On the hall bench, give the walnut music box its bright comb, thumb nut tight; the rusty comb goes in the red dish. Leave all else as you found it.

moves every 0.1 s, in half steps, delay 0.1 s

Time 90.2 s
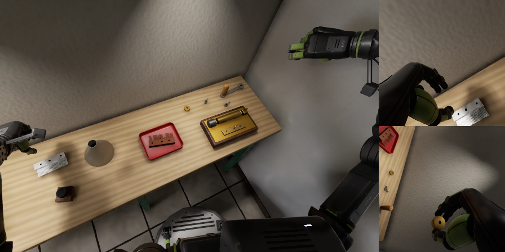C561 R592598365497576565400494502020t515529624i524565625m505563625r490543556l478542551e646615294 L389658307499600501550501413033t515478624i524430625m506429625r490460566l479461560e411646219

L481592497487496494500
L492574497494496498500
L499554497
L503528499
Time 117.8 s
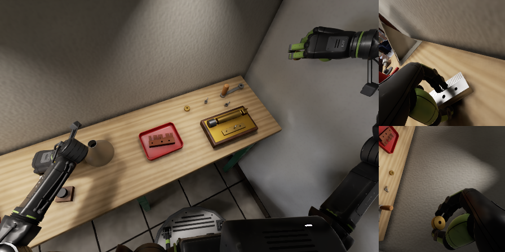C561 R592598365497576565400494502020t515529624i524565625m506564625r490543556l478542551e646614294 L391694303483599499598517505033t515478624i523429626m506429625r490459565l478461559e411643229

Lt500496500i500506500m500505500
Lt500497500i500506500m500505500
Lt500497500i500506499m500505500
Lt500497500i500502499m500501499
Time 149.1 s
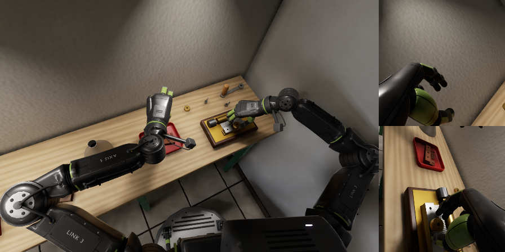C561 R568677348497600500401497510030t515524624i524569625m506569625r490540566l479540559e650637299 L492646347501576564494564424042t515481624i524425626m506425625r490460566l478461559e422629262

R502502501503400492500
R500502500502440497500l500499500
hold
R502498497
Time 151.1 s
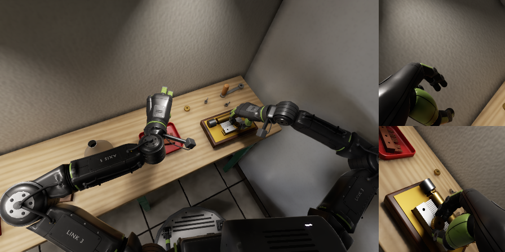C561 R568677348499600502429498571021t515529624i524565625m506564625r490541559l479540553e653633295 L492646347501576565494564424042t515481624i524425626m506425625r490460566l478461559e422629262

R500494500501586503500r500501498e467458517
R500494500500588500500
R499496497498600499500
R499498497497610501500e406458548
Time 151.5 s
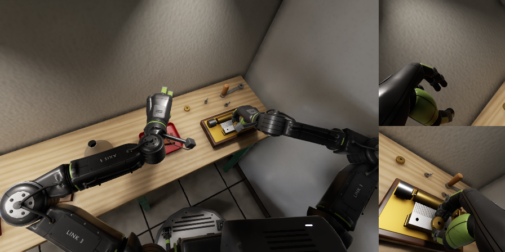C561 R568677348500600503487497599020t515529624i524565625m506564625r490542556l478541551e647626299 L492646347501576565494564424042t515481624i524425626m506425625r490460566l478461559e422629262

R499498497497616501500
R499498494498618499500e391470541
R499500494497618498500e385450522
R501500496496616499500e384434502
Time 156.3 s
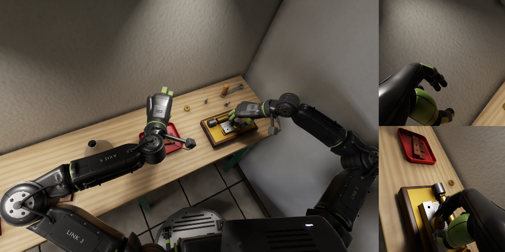C561 R568678348499600501411498545021t515529625i524565625m507565625r490540562l479540556e652639298 L492646347501576565494564424042t515481624i524425626m506425625r490460566l478461559e422629262

R501492503501586503500t501515495i499493498m499494497r500500497l500500498
R502494501501588503500t501516495r500500497l500500498e481460507
R502494501502590501500l500501498
R502494501500592500500r500501498l500501498
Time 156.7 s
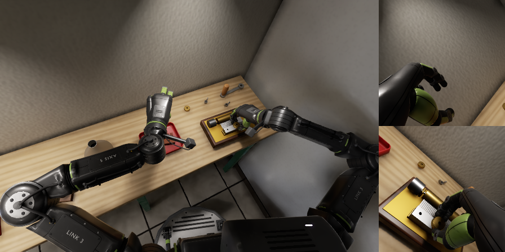C561 R568677348498600503455497589020t515529624i524565625m506565625r491540559l479540553e652633297 L492646347501576564494564424042t515481624i524425626m506425625r490460566l478461559e422629262

R501496498498602499500t501515496e427462545
R501496498498612499500
R501498498498616499500m500494498r499501499l500501499e396466548
R501498496497618501500e390450532
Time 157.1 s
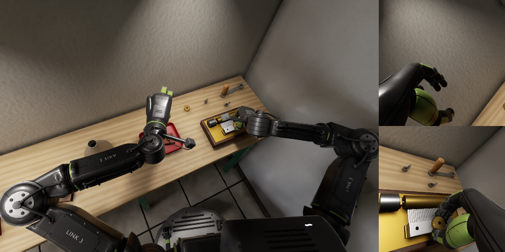C561 R568677348501600502531498595020t515530624i524565625m506565625r491541557l479541552e638625305 L492646347501576565494564424042t515481624i524425626m506425625r490460566l478461559e422629262

R501500496497616501500e382422511
R502500497498616499500r500502499e382416493
R504500498499618502500e397450496
R506500499501606503500e423480499
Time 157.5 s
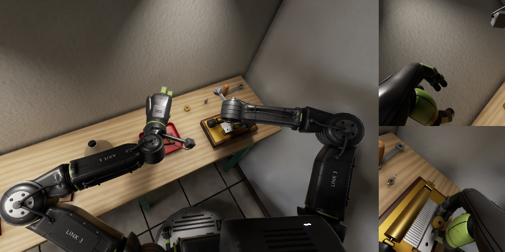C561 R568677347502600500593498537020t516530624i524565625m506565625r490542556l478542551e613611308 L492646347501576565494564424042t515481624i524425626m506425625r490460566l478461559e422629262

R506500499501562503500
hold
hold
hold
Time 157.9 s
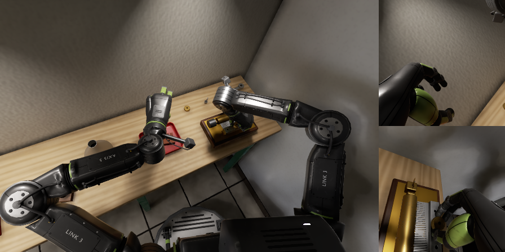C561 R568677348501600501600499499020t515529625i524565625m506564624r490543556l478542551e603608308 L492646347501576565494564424042t515481624i524425626m506425625r490460566l478461559e422629262

R501498498500500500500
hold
hold
hold
R501498498500500500500
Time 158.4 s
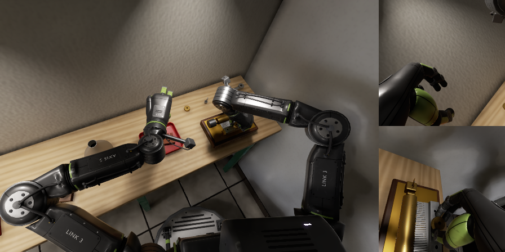C561 R568677348501600501600499499020t515529625i524565625m506564625r490543556l478542551e602608309 L492646347501576565494564424042t515481624i524425626m506425625r490460566l478461559e422629262

hold
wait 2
R504498498500492500500t500514496m500496499
R505498496499478502500t500506498i499497499m500498499
R503496495500440500500t500499500i500501500m500501500
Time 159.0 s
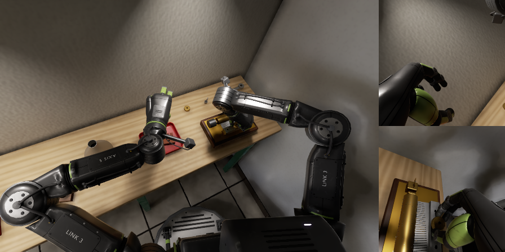C561 R568677348501600501600499503020t515529625i524565625m506564625r490543556l478542551e603608309 L492646347501576565494564424042t515481624i524425626m506425625r490460566l478461559e422629262

R502496494499402497500t500498500i500503500m500503500e555478479
R502494494499386497500t499496500i500504500m500505500
R502494497501384498500e591490472
R503494502503382499500m500501500
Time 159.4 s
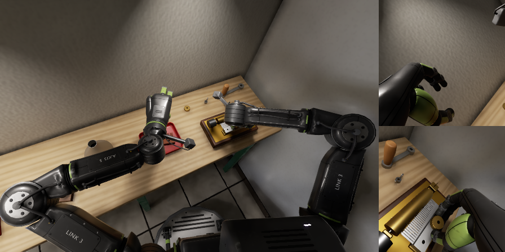C561 R568677347501600501573499568028t515526625i524569625m506568625r490543556l478542551e614605305 L492646347501576565494564424042t515481624i524425626m506425625r490460566l478461559e422629262

R503494502503382499500t500498500r500499501l500499501e613522464
R503496502501388498500t500499500i500499500r500499502
R503496502501392498500m500501501r500498506l501498505e597544463
R503498502502404501500r500499504l501499504
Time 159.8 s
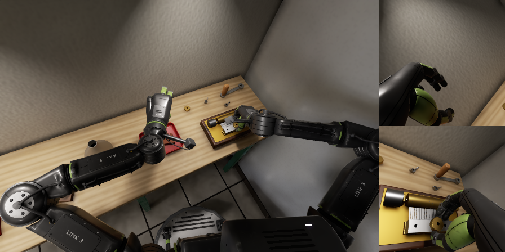C561 R568676348501600502496498600030t515524625i524569625m506568625r490542557l478541552e637609298 L492646347501576565494564424042t515481624i524425626m506425625r490460566l478461559e422629262

R502496501502414501500i500501500r500497504l501498504
R500498500500420500500r500499505l501499503
R500498500500424500500
R498498499502424501500l500500502e519554508
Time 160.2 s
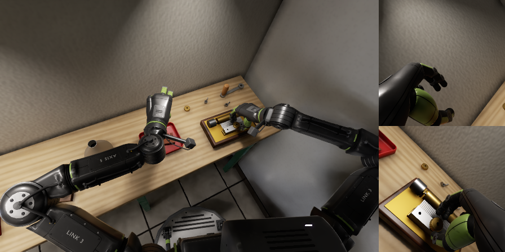C561 R568676348499600502436498577031t515524625i524570625m506569626r490539564l479538557e650618293 L492646347501576565494564424042t515481624i524425626m506425625r490460566l478461559e422629262

R497498498502424501500e510572521
R499500497500420500500l500500501e498586532
R501502498500412500500e477584542
R501504498501404498500
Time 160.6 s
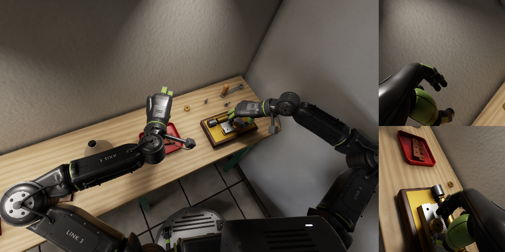C561 R568676348498600500404498529031t515524625i524570625m506569626r490540566l479539559e652633297 L492646347501576565494564424042t515481624i524425626m506425625r490460566l478461559e422629262

R501504498503392495500
R501502498504400493500
R499502497501440496500
hold
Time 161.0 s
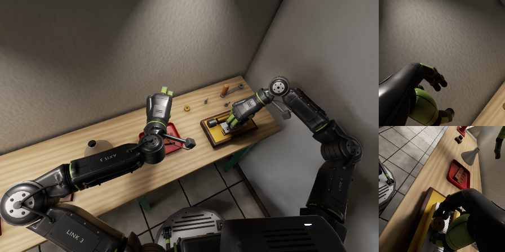C561 R568677348500600500409500459031t515524625i524570625m506570626r490540566l479539559e640642308 L492646347501576564494564424042t515481624i524425626m506425625r490460566l478461559e422629262

hold
hold
hold
R500500500502504501500t500506500i500496501m501495500
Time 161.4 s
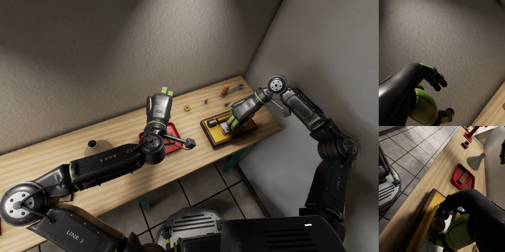C561 R568677348500600500410500456031t515524625i524570625m506569626r490540566l479539559e637642309 L492646347501576565494564424042t515481624i524425626m506425625r490460566l478461559e422629262

R500500500502506501500
R501498498500508500500t500506500i500495500m500494500
R499496497500508500500t500500499i500493500m500499500
R499498497500512500500i500493499
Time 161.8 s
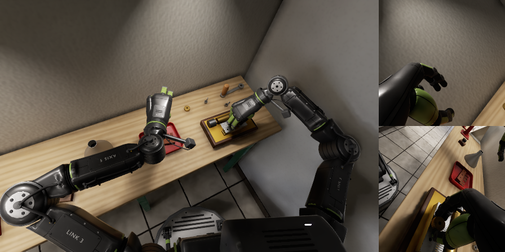C561 R568678348500600500408500460023t515528625i524566626m506566626r490540566l479539559e638642308 L492646347501576565494564424042t515481624i524425626m506425625r490460566l478461559e422629262

R501498498500526500500t500507498i499497499m500496498
R501496498501560503500t501513497i499497498m500494497r500500497l500501498
R501494498501594506500t501510499i499499499m500496499l501500497e567484451
R499492497500598507500t502510498i499496499r500500497l501500497e557466451
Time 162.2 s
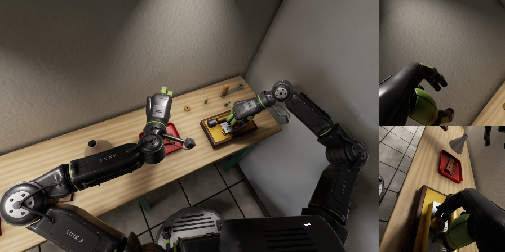C561 R568678348500600500400500492021t514528624i524564626m507564625r490540564l479539558e644642305 L492646347501576564494564424042t515481624i524425626m506425625r490460566l478461559e422629262

R498492499499590504500t502511498i499495499m499495499r500500497l501501498e537464462
R499494502499586502500t502512497i499493498m499493497r500500497l500500498e522468474
R499494502501584503500t503514496r500500497l500500498
R499494502501584503500t502516495i498492497r500500497l500500498
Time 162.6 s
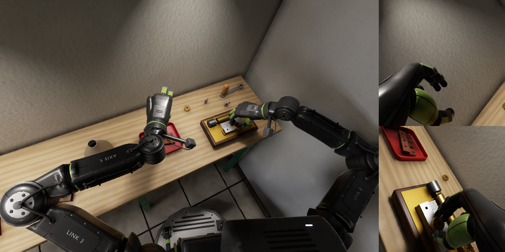C561 R568678348499600501413498550021t515529625i524564626m506564626r490540561l479540555e653635296 L492646347501576565494564424042t515481624i524425626m506425625r490460566l478461559e422629262

R502494501501584503500i498493498l500501498e486464503
R500494500502584501500r500501498l500501498
R500494500500588500500t502515496
R500494500498598499500e433460539
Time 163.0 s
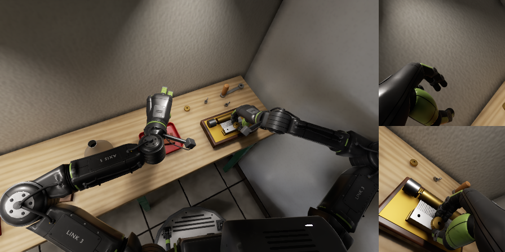C561 R568678348499600503466497594020t515529624i524564626m506563625r491540558l479540552e650628297 L492646347501576565494564424042t515481624i524425626m506425625r490460566l478461559e422629262

R501496498497610501500r499501499l500501499
R499498497497616501500e396464548
R499498497498616499500
R499500494498616499500r500501499l500501499e384452526
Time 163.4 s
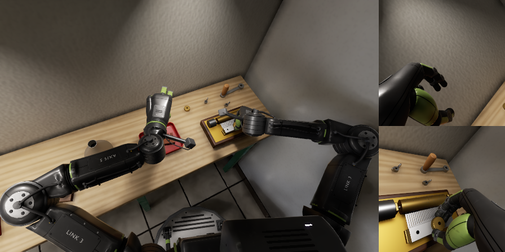C561 R568677348500600502545498589020t514529624i524564626m506563625r490541557l478541551e634621306 L492646347501576565494564424042t515481624i524425626m506425625r490460566l478461559e422629262

R501500496497618501500e381430505
R502500497497618501500e389444498
R504500498498614503500e407472498
R503500499499578502500e441488499
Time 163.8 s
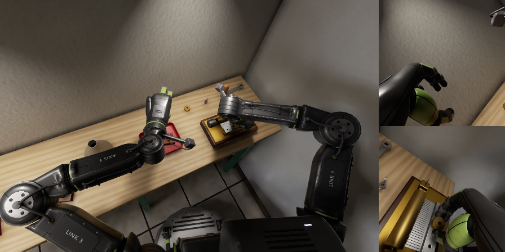C561 R568677348501600501597499524020t515529624i524564626m506563625r490542556l478542551e610610309 L492646347501576565494564424042t515481624i524425626m506425625r490460566l478461559e422629262

hold
R504500498499506502500t502513497m500495499r500501500
hold
R503500499500498500500t502513497i499494498m500496499
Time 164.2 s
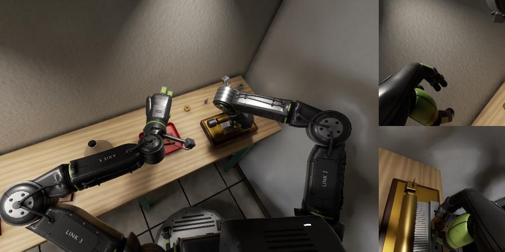C561 R568677348500600500600500499020t515528625i524564625m506563625r490542556l478542550e603608308 L492646347501576565494564424042t515481624i524425626m506425625r490460566l478461559e422629262

R501500498500494500500t501506498i500498499m500499499
R502498497500486500500t500500499i500501500m500501500r500499500
R502496497501450498500t500497500i500503500m500503500
R501494496501408498500t499496500i500505500m500505500
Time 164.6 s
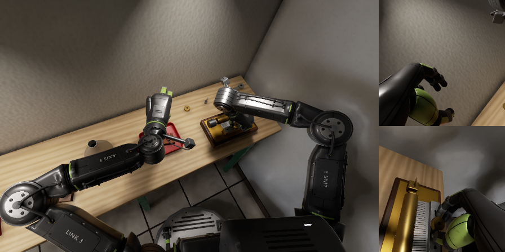C561 R568677348501600500600499509023t515527624i524565625m506564625r490542556l478542550e603608308 L492646347501576565494564424042t515481624i524425626m506425625r490460566l478461559e422629262

R501492496501388498500e570478474
R502494497502382497500e585484470
R503494499502382497500r500499502l500499502
R503494502501384498500m500501500r500499504l501497503e609520467
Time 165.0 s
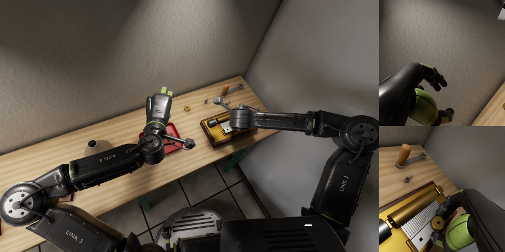C561 R568677347501600502560498580030t515524624i524570625m506568625r490542556l478542550e618604303 L492646347501576565494565424042t515481624i524425626m506425625r490460566l478461559e422629262

R505496503501388498500l500499504
R503496502501392498500t500501500r500499506l501498504e603544465
R503496502502400501500l501499505
R502496501502412501500r500500504
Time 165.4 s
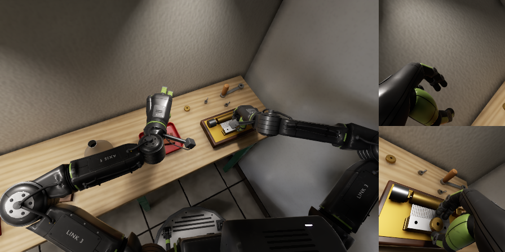C561 R568676348501600503480498598031t515524624i524570625m506569625r490540562l479539555e640610296 L492646347501576565494564424042t515481624i524425626m506425625r490460566l478461559e422629262

R502498501500422500500r500500502l500500503e542536484
R499498502500424500500r500500502
R498498499500424500500e523554506
R499500497502424501500e518576517
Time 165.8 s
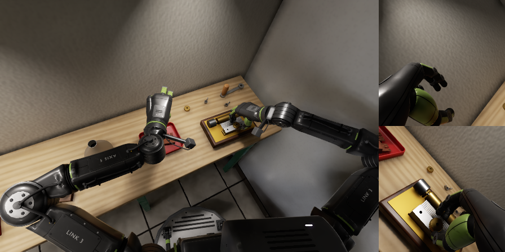C561 R568676348499600502428498570030t515524624i524570625m506569625r490540566l479539559e651619293 L492646347501576565494564424042t515481624i524425626m506425625r490460566l478461559e422629262

R499500497502420501500e502588530
R499500497500412500500e482590541
R499502497501406498500e458584552
R501504498502396497500
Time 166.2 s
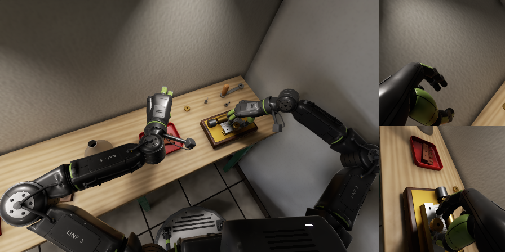C561 R568677348497600500401497514030t515524624i524570625m506569625r490540566l479539559e651637299 L492646347501576565494564424042t515481624i524425626m506425625r490460566l478461559e422629262

R501506498503394492500
R500502500502432494500
R498498499501474498500
R502496497
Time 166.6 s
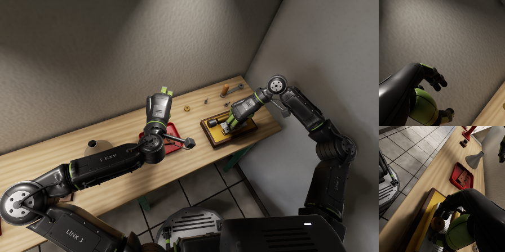C561 R568678348500600500410500456030t515524624i524570625m506569625r490540566l479539559e638644309 L492646347501576564494564424042t515481624i524425626m506425625r490460566l478461559e422629262

hold
R501498498501502498500
hold
Rt500505500i500495500m501496500
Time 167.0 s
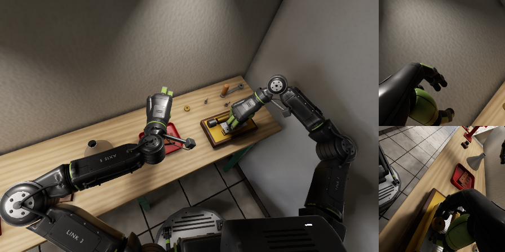C561 R568678348500600500410500456030t515524624i524570625m506569625r490540566l479539559e637644309 L492646347501576565494564424042t515481624i524425626m506425625r490460566l478461559e422629262

R500498500500504500500
R500498500500508500500t500505500i500495500m500496500
R501498498500508500500t500499500m500496500
R501498498500510500500i499500500m500496500
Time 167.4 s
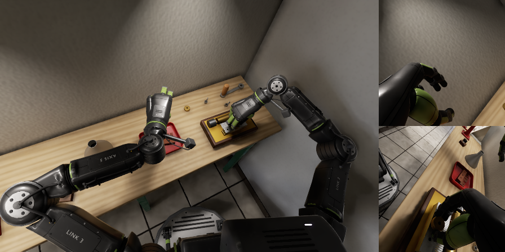C561 R568678348500600500409500459023t515528625i524566626m506566625r490540566l479539559e638644309 L492646347501576565494564424042t515481624i524425626m506425625r490460566l478461559e422629262

R499498497500516500500t501506498i499497499m500499499
R501498498501542503500t501512497i499495498m500497498r500500497l500501498e532492481
R501496498499580504500l501500497
R499494497501600506500m500496499r500500497l501501497e565478450
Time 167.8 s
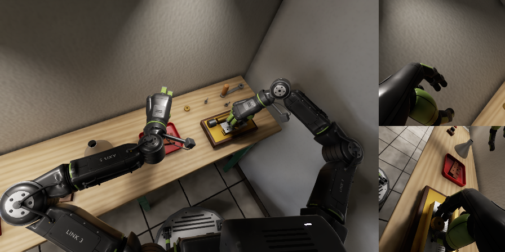C561 R568678348500600500401500483022t514528624i524565625m507565625r490540564l478539558e642643306 L492646347501576564494564424042t515481624i524425626m506425625r490460566l478461559e422629262

R499492497501596506500t502511498i499494499r500500497l501501498
R498492499499590504500t503513497i499493499m499494498r500500497l500500498
R497494501501588503500i499492498r500500497l500500498
R499494502501586503500t503514497r500500497l500500498e505466489
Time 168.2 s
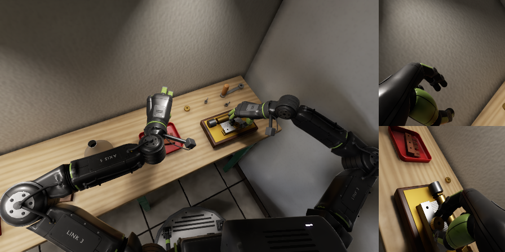C561 R568678348499600502414498551021t514529624i524565626m506564625r491540561l479540555e653639297 L492646347501576565494564424042t515481624i524425626m506425625r490460566l478461559e422629262

R500492500501586503500t503514496l500501498
R500494500499588502500t503515496m500497499r500501498l500501498e474460514
R498496499500590500500
R498496499500598500500
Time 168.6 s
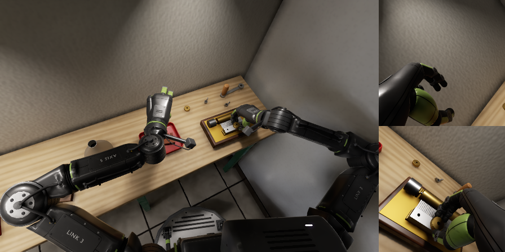C561 R568677348499600503463497593020t514528624i524564625m506563624r491541558l479541552e651631297 L492646347501576565494564424042t515481624i524425626m506425625r490460566l478461559e422629262

R499498497498608499500r499501499l500501499e413466551
R498498496497614501500
R498498496497616501500e389462544
R498500496496618499500t505514496r500501499l500500499e381432524
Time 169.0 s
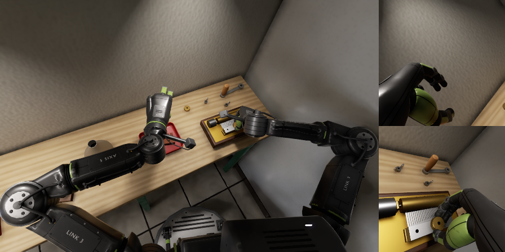C561 R568677348500600502541498591020t513529624i524564625m506563625r490541557l478542552e635625306 L492646347501576565494564424042t515481624i524425626m506425625r490460566l478461559e422629262

R498500496497618498500e377416504
R499500497498618499500e385434496
R503500499499616502500e401462497
R502500501498588503500e433484499
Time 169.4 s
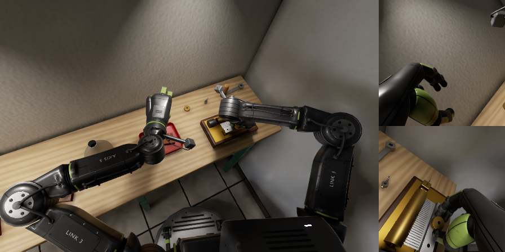C561 R568677347501600501596498528020t514529624i524565625m506563624r490542556l478542551e611610309 L492646347501576565494564424042t515481624i524425626m506425625r490460566l478461559e422629262

R502500501499542502500
hold
R503500499
R501498498500500500500
hold
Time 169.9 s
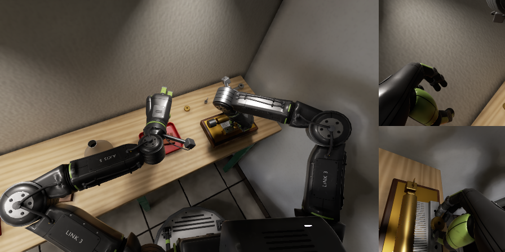C561 R568677347501600501600499500020t513529624i524564625m506563624r490542556l478542551e603608308 L492646347501576565494564424042t515481624i524425626m506425625r490460566l478461559e422629262

hold
hold
hold
R503500499497494501500t503508498i499496499m500498499
R503498499497480501500t500501500i500499500m500499500
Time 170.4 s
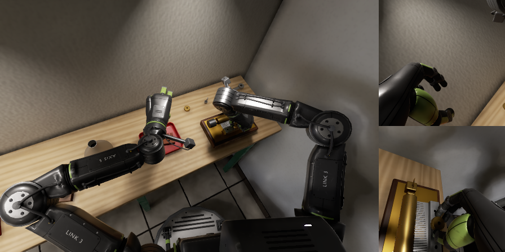C561 R568677347501600502600499500020t513529624i524564625m506563624r490542556l478542551e603608308 L492646347501576565494564424042t515481624i524425626m506425625r490460566l478461559e422629262

R501496498497442498500t500498500i500502500m500502500
R499496497498404496500t500496500i500504500m500505500
R501494496499386497500e574478472
R502494497501382498500
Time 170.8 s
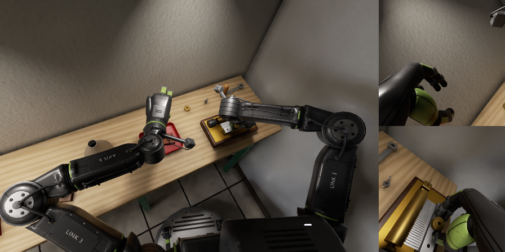C561 R568677348501600501587498550027t513526624i524568625m505567624r490542556l478542551e609606306 L492646347501576564494564424042t515481624i524425626m506425625r490460566l478461559e422629262

R504494498501382498500r500499502l500499501
R504494501501382498500t501500500m501501501r500497503l501497503e611522466
R505496503501386498500r500499506l501498505
R503496502501392498500t502500500r500499504e598544464
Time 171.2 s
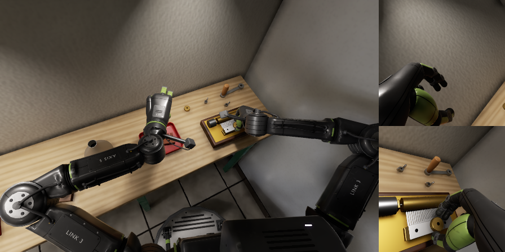C561 R568676348501600502516498599029t514524624i524569625m506569625r490540559l478539553e631606300 L492646347501576565494564424042t515481624i524425626m506425625r490460566l478461559e422629262

R502498501503404499500t501500500r500500503l500500502
R502498501502414501500r500500502l500501503
R502500501500420500500r500500502e538536487
R500500500500424500500r500500502
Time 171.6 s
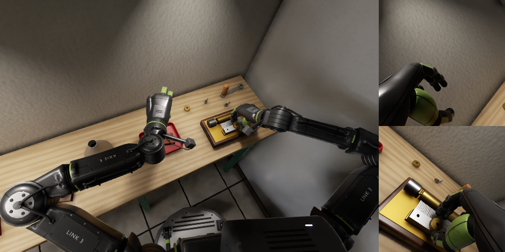C561 R568676348499600503448497585030t515524624i524569625m506569625r490540563l478540557e648616293 L492646347501576565494564424042t515481624i524425626m506425625r490460566l478461559e422629262

R497498498500424500500r500500502l500500501e519558511
R497498498500424500500r500500502e511578524
R501502498501420498500l500499501e498588532
R503506499501412496500e477584542
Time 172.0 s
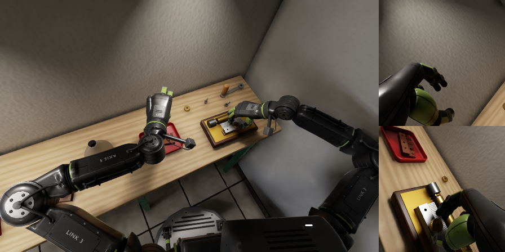C561 R567677348498600501410498543030t515524624i524569625m506569625r490540565l478540559e652628295 L492646347501576565494564424042t515481624i524425626m506425625r490460566l478461559e422629262

R503506499499418494500
R499502497499450497500
Rl501500500
hold
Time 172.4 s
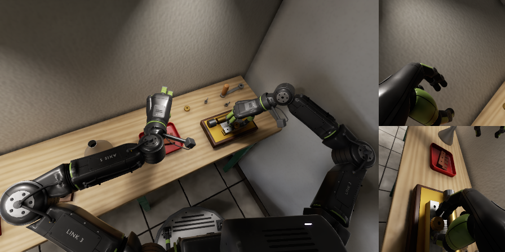C561 R568678348500600500400500498030t515524624i524569625m506569625r490540566l478539559e647640303 L492646347501576564494564424042t515481624i524425626m506425625r490460566l478461559e422629262

hold
R503498499501504498500t500505500i500495500m500495500
R503498499501506498500
R501498498500508500500i500495500m500495500
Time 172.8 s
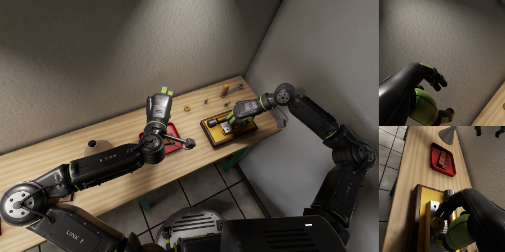C561 R568678348501600500400501499025t515527624i524567625m506567625r490540566l479539559e647639303 L492646347501576565494564424042t515481624i524425626m506425625r490460566l478461559e422629262

R499498497500508500500t500504500i499500500m500499500
R499498497500512500500t501504499i499497499m500497499
R501498498501522503500t502510497i499495498m500495497r500500498l500500498
R501496498502548504500t502514496i499492498m499493497r500500497
